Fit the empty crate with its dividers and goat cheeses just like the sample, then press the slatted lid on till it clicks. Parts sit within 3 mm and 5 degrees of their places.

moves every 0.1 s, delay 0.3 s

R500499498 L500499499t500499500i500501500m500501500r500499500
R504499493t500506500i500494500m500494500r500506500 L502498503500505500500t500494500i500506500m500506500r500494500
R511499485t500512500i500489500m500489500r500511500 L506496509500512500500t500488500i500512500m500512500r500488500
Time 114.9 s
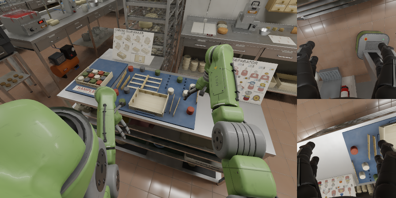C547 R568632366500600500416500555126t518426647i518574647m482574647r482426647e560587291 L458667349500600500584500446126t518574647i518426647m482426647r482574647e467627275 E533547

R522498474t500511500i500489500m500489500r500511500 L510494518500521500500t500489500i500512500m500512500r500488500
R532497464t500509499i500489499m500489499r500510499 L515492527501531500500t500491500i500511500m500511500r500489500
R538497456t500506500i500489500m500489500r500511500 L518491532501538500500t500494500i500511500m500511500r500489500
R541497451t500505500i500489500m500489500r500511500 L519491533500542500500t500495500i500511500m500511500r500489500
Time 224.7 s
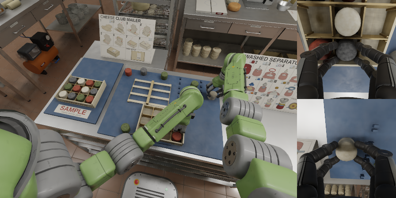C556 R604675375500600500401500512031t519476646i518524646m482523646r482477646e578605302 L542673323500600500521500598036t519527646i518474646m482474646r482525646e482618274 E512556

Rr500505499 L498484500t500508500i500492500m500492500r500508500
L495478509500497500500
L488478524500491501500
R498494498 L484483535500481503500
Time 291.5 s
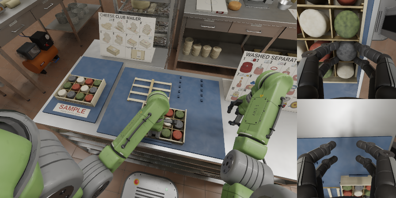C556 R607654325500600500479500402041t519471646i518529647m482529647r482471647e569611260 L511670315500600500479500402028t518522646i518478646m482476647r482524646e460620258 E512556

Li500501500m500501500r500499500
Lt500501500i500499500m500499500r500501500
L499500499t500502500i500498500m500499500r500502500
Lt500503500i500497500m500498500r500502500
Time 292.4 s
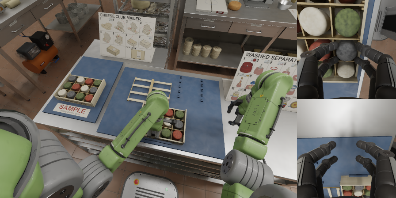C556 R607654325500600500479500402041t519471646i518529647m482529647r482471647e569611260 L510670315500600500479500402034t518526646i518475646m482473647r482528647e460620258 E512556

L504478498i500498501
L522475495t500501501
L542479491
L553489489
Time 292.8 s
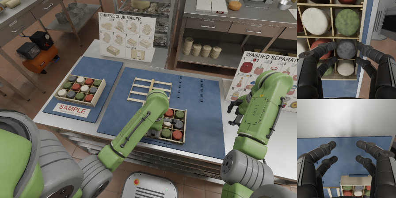C556 R607654325500600500479500402041t519471646i518529647m482529647r482471647e569611260 L511665315500600500479500402039t518527646i518472646m482472647r482528647e460618258 E512556

L554499488
L543505490
L528507493
L513505496
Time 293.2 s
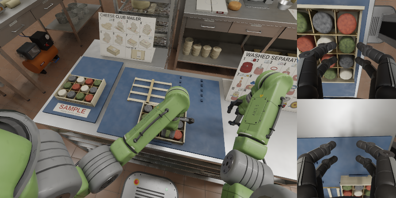C556 R607654325500600500479500402041t519471646i518529647m482529647r482471647e569611260 L531660311499600500479500402040t518528647i518472647m482472647r482528647e471613265 E512556

hold
hold
hold
hold
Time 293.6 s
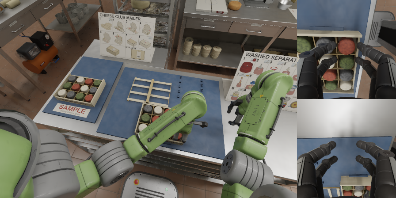C556 R606654324500600500479500402041t519471646i518529647m482529647r482471647e568611260 L539663309500600500479500402040t518528647i518472647m482472647r482528647e476613267 E512556

hold
L499504499
Re500499501 L499509499e500508500
L498513499
L498514499
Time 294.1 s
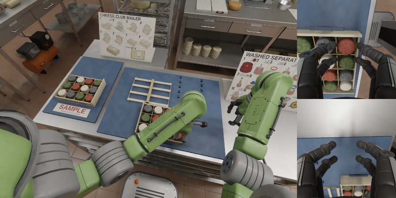C556 R607654324500600500479500402041t519471646i518529647m482529647r482471647e569611260 L539663309500600500479500402040t518528647i518472647m482472647r482528647e476613266 E512556

L499512500
L499508499t500496500i500503500m500503500r500497500
L499504499t500494500i500506500m500505500r500495500
Lt500494500m500505500r500495500
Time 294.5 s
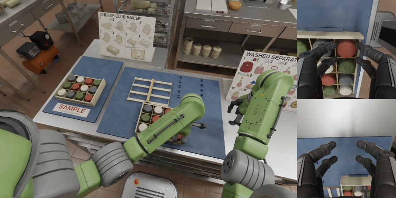C556 R607653324500600500479500402041t519471646i518529647m482529647r482471647e569610260 L539668309500600500479500402040t518528647i518472647m482472647r482528647e475616266 E512556

Lt500494500i500506500m500505500r500495500
Lt500498499i500502499m500502499r500499499e502504502
Lt500497499i500504499m500504499r500496499
Lr500497499
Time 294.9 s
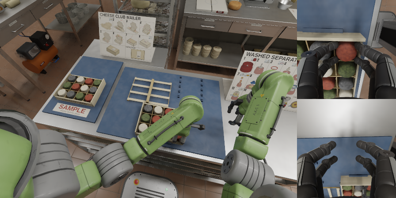C556 R607653324500600500479500402041t519471646i518529647m482529647r482471647e569610260 L539670309500600500479500402030t518523647i518476647m482475647r482525647e475617266 E512556

Lm500504499
L499499498i500503499
L500500498
L500500498
hold
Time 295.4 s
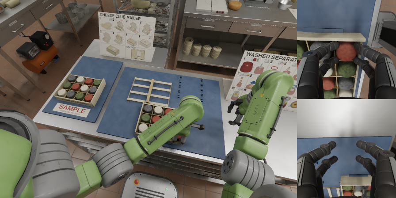C556 R607653324500600500479500402041t519471646i518529647m482529647r482471647e569610260 L539669309500600500479500402028t518522647i518477647m482476647r482524646e475617266 E512556

Lt500498499i500502499m500503499
Lt500499500i500501500m500501500r500499500
Lt500501500i500499500m500499500r500501500
Lt500502500m500498500r500502500
Lt500502500i500498500m500498500r500502500
Lt500503500i500497500m500497500r500503500
Lt500504500i500495500m500496500r500504500
Lm500497500r500502500
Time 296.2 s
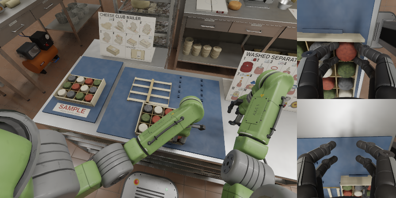C556 R607653324500600500479500402041t519471646i518529647m482529647r482471647e569610260 L539670309500600500479500402031t518524647i518476647m482474647r482525646e475617266 E512556

Li500498500m500499500
Lm500501500
R498499499 L499497499t500496500i500503500m500503500r500497500
R491498501 L499489500t500494500i500505500m500505500r500495500
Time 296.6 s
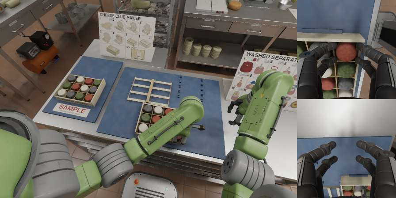C556 R607653324500600500479500402041t519471646i518529647m482529647r482471647e569610260 L539670309500600500479500402040t518528647i518472647m482471647r482528647e475617266 E512556

R484498503 L497480503500501500500i500505500m500505500
R482499503 L490478519500507500500t500498499i500502499m500503499
R483500502 L481482538500515500500t500497499i500504499m500504499r500496499
R489500501 L476488551500525500500t501500500i500501500m500502500r500498500
L474493556500533500500t500501500
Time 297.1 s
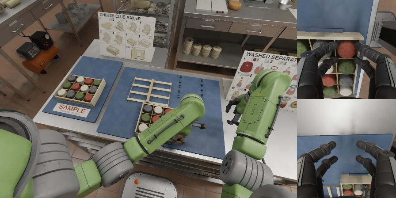C556 R602653326500600500479500402041t519471646i518529647m482529647r482471647e567610259 L539664310500600500477500403030t518522647i518476647m482476647r482524646e476614268 E512556

Re501505504 L474496557501536501500e507508531
L473498557501536501500
L473499557501537500500
L473500557501537500500
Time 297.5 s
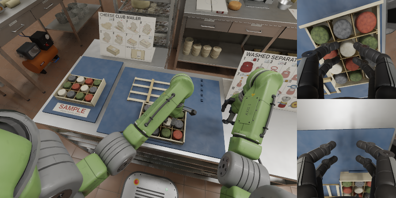C556 R599653326500600500479500402041t519471646i518529647m482529647r482471647e566611259 L529660332500600499441500419028t519522646i518478646m482478646r482522646e478615279 E512556

L473501557501537500500
L473502557501537500500
L475503554501535500500
L478504548502531500500
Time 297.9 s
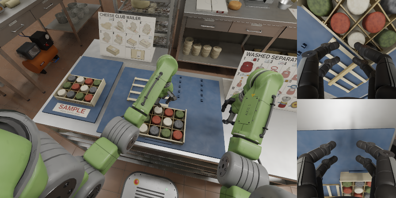C556 R599653326500600500479500402041t519471646i518529647m482529647r482471647e566611259 L517660357500600499407499462029t518523646i518478646m482478647r482522646e480615295 E512556

L483504535502524499500
L488503523502516500500
L494501510501508500500
L498500502
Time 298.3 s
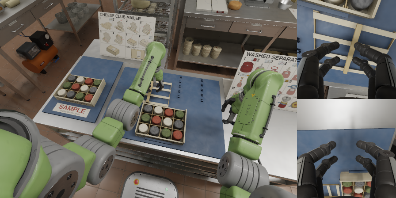C556 R599653326500600500479500402041t519471646i518529647m482529647r482471647e566611258 L507662379500600499401500510029t518523646i518478646m482478647r482522646e479612310 E512556

L500500499501500500500
hold
hold
L500504499
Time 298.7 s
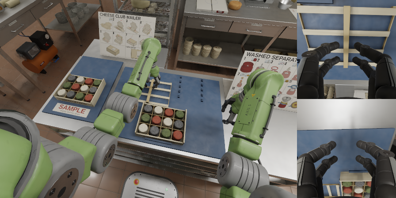C556 R599653325500600500479500402041t519471646i518529647m482529647r482471647e566611258 L505662384500600499402500521029t518523646i518478646m482478647r482522646e479611312 E512556

L500510499
L500516499
L500521498
L499521498
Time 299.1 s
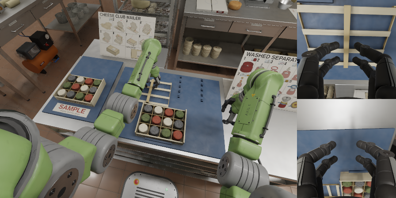C556 R599653326500600500479500402041t519471646i518529647m482529647r482471647e566611259 L505663384500600500402500521029t518523646i518478646m482478647r482522646e479612312 E512556

L499519499
L499514499
L499509499t500498500i500502500m500503500r500498500
L500504499t500496500i500504500m500505500r500495500
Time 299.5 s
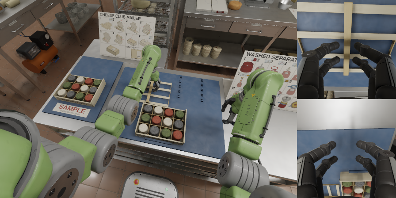C556 R599653326500600500479500402041t519471646i518529647m482529647r482471647e566611259 L505673384500600500402500521029t518523646i518478646m482478647r482522646e478616312 E512556

Lt500496500i500504500
Lt500496500i500504500m500505500r500495500
Lt500496500i500504500m500505500r500495500
Lt500496500i500504500m500505500r500501500
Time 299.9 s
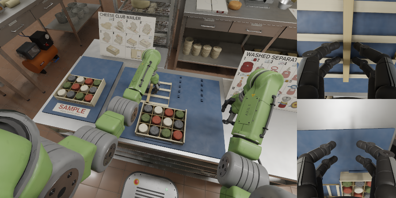C556 R599653326500600500479500402041t519471646i518529647m482529647r482471647e566611259 L506676384500600500402500521024t518520646i518480646m482481647r482519646e478616311 E512556

Lt500496500i500504500m500505500r500501500
Lt500498500i500504500m500505500r500502500
Lt500501500i500504500m500501500
Lt500497499i500503499m500505498r500496499
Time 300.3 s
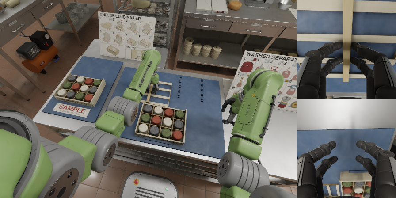C556 R599653326500600500479500402041t519471646i518529647m482529647r482471647e566611259 L506676384500600500402500521015t518516646i518484646m482485647r482517647e478616311 E512556

Lt500490496i500511495m500513494r500487495
Lt500484493i500518491m500520490r500479491
L499498499t500483492i500521489m500522489r500478490
L499489499t500484493i500521490
L499477498
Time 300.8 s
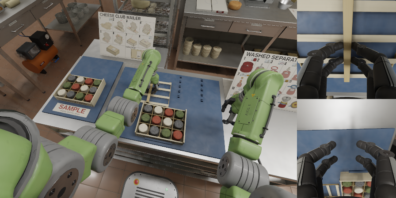C556 R599653326500600500479500402041t519471646i518529647m482529647r482471647e566611259 L506676384500600500402500521011t518515646i518487646m482488646r482516646e478617311 E512556

L501463495
L502457488e502491496
Re501503503 L507465470e501503482
L512481450500500499500
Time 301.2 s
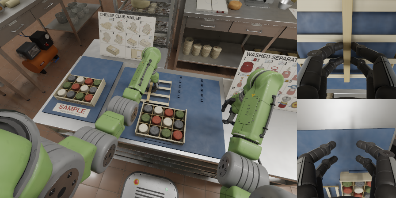C556 R599653326500600500479500402041t519471646i518529647m482529647r482471647e566611258 L505670383500600500402500520010t518514646i518488646m482488646r482515646e478614311 E512556

L515492439500500499500
L515497437500500499500
L515500436500500499500
L515503438
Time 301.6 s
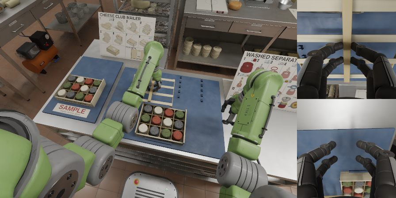C556 R599654325500600500479500402041t519471646i518529647m482529647r482471647e566612258 L509658368501600502402501520010t518514646i518488646m482488646r482515646e478619297 E512556

L514505442499500499500
L512507448
L509507460
L506506473
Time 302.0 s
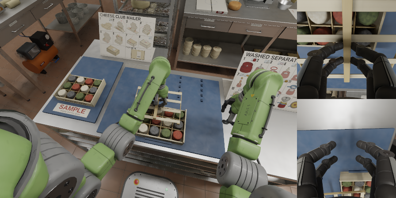C556 R599654326500600500479500402041t519471646i518529647m482529647r482471647e566612259 L516659343502600503402501521010t518514646i518488646m482488646r482515646e474623278 E512556

L503503486500501499500
Le498492496
L500500499499500500500
hold
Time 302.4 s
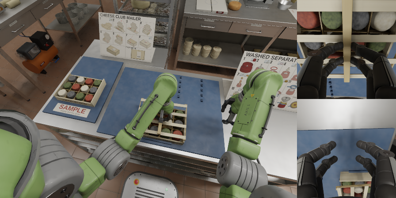C556 R599654326500600500479500402041t519471646i518529647m482529647r482471647e566612260 L520661328503600503402502521010t518514646i518488646m482488646r482515646e471625270 E512556

hold
L499502499500501500500
L500505499500502500500
L500504499500502500500
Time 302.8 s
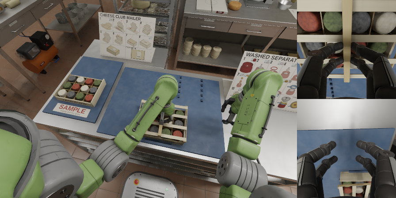C556 R599654326500600500479500402041t519471646i518529647m482529647r482471647e566612259 L520661328503600503402502521010t518514646i518488646m482488646r482515646e471623270 E512556

L500502499
L501500499
L502500499
L501500499
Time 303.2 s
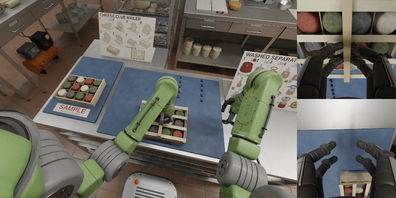C556 R599654326500600500479500402041t519471646i518529647m482529647r482471647e566612259 L520663327503600502403502523010t518514646i518488646m482488646r482515646e471624270 E512556

L500500499501500501500
L501501499501500502500
hold
L500500500
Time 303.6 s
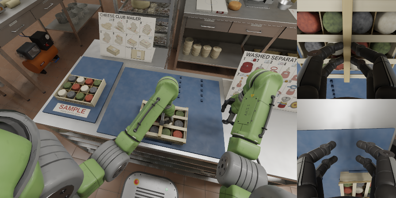C556 R599654326500600500479500402041t519471646i518529647m482529647r482471647e566612259 L521663327502600502403502523010t518514646i518488646m482488646r482515646e471624270 E512556

L499500501500500500500
L499501501499500500500
L499501501498500500500
L500501500i500521490m500521491
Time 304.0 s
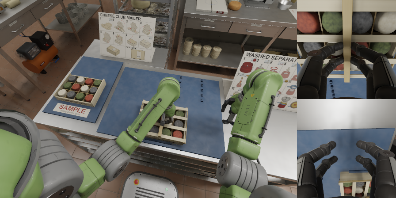C556 R599654326500600500479500402041t519471646i518529647m482529647r482471647e566612259 L521664328500600503403500523010t518514646i518488646m482488646r482515646e472624271 E512556

L500501500499500501500
L499501499
L499501499
L499502499
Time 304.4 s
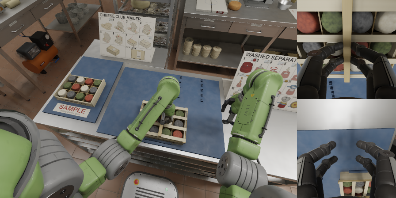C556 R599654326500600500479500402041t519471646i518529647m482529647r482471647e566612259 L521665328500600501403500523010t518514646i518488646m482489646r482515646e473624272 E512556

hold
hold
L500502499
L500504499
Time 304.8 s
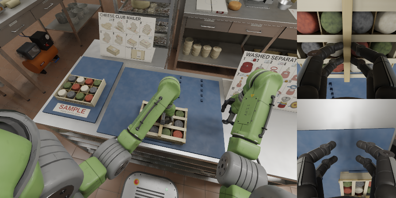C556 R599654326500600500479500402041t519471646i518529647m482529647r482471647e566612259 L521665328499600501403499524010t518514646i518488646m482489646r482515646e472624272 E512556

L499507499
L499509499499500500500
L499511499
L499512499
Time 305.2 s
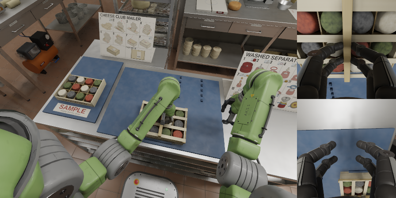C556 R599654326500600500479500402041t519471646i518529647m482529647r482471647e566613260 L521666329500600501403500524010t518514646i518488645m482489646r482515646e473624272 E512556

L500513499m500521489
L500514499
hold
hold
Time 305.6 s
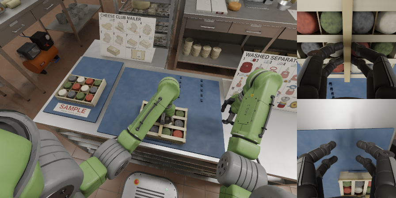C556 R599654327500600501479500402041t519471646i518529647m482529647r482471647e567613261 L521666329501600501403500524010t518514646i518488645m482489646r482515646e473625273 E512556

L499510499
L499507499
L499504499
L499502499
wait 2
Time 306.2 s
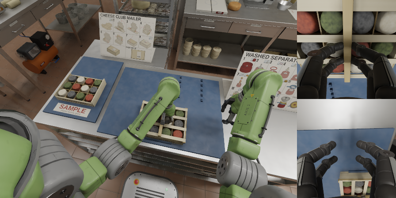C556 R599654326500600500479500402041t519471646i518529647m482529647r482471647e566613260 L521666329500600501403500523010t518514646i518488645m482489645r482516645e473624273 E512556

L499500499
L500499499
L500498499
hold
hold
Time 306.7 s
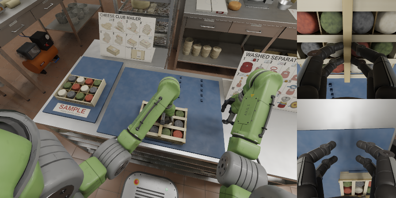C556 R599654326500600500479500402041t519471646i518529647m482529647r482471647e566612260 L521666328500600500403500524010t518514646i518488645m482489645r482515645e473624272 E512556

hold
L499499499t500488495i500516493m500516493r500483494
Lt500496498i500506498m500506498r500494498
Lt500501500i500499500m500499500r500501500
L500500499t500501500i500499500r500501500
Lt500502500i500498500m500499500r500501500
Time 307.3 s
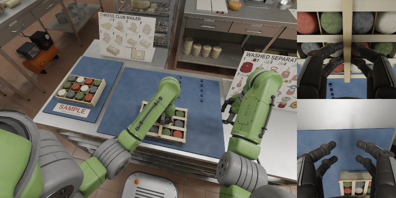C556 R599654326500600500479500402041t519471646i518529647m482529647r482471647e566612259 L521666328500600500403500523013t518516646i518487646m482488646r482517646e472624272 E512556

L499500499t500502500i500498500m500498500r500502500
Lt500504500i500494500m500493500r500505500
Lt500505500i500494500m500492500r500506500
Lt500503500i500494500r500506500
Li500496501m500496501r500506501
L499498499m500497501
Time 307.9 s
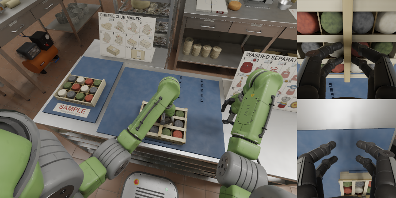C556 R599654326500600500479500402041t519471646i518529647m482529647r482471647e566612259 L521666328500600500403500524022t518521646i518482646m482483646r482521646e472624272 E512556

L499490499m500497501
L498481501r500499500
L490471508m500499500r500496500
L480467518
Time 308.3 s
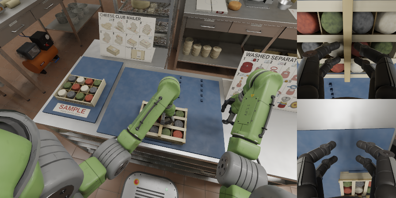C556 R599654326500600500479500402041t519471646i518529647m482529647r482471647e566612259 L521664328500600500403500523027t518522646i518478647m482478647r482526647e473623272 E512556

L469472528r500497500
L460480536
L456487540
L456492540
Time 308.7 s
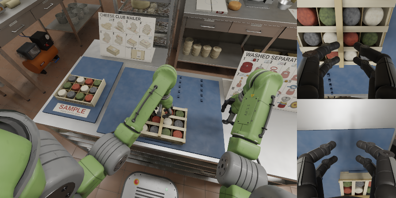C556 R599654326500600500479500402041t519471646i518529647m482529647r482471647e566612260 L513652336500600500403500524027t518522646i518478647m482478647r482523647e472615276 E512556

L459497537e492494522
Re500500501 L464501532e492492518
L473503524e494496515
L481504515e496500511
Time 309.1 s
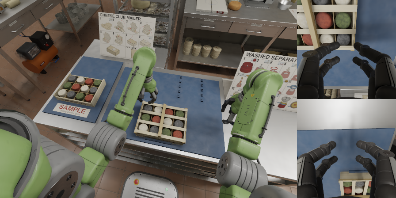C556 R599654326500600500479500402041t519471646i518529647m482529647r482471647e566613259 L495649352500600499403500523027t518522646i518478647m482478647r482522647e469611285 E512556

L491503507e498501505
Le499501502
hold
hold
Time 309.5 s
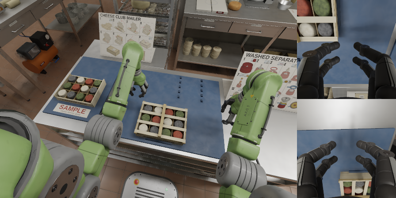C556 R599654326500600500479500402041t519471646i518529647m482529647r482471647e566613259 L487651360500600499403500523027t518522646i518478647m482478647r482522647e467610289 E512556

hold
hold
hold
hold
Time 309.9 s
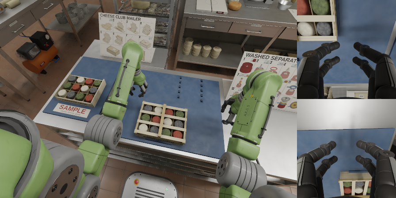C556 R599654326500600500479500402041t519471646i518529647m482529647r482471647e566613259 L487651360500600500403500524027t518522646i518478647m482478647r482522647e467610289 E512556

L499499499
hold
hold
hold
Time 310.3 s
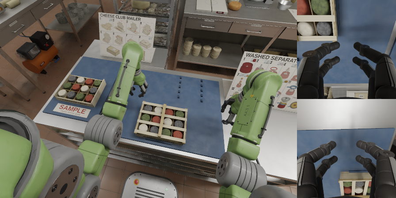C556 R599654326500600500479500402041t519471646i518529647m482529647r482471647e566613259 L487651360500600500403500524027t518522646i518478647m482478647r482522647e467610289 E512556

hold
hold
hold
hold
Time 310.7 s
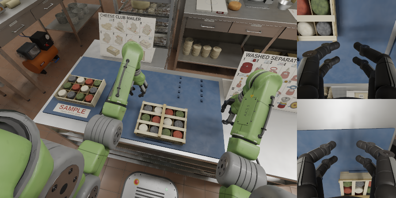C556 R599654326500600500479500402041t519471646i518529647m482529647r482471647e566613259 L487650360500600500403500524027t518522646i518478647m482478647r482522647e467610289 E512556

done
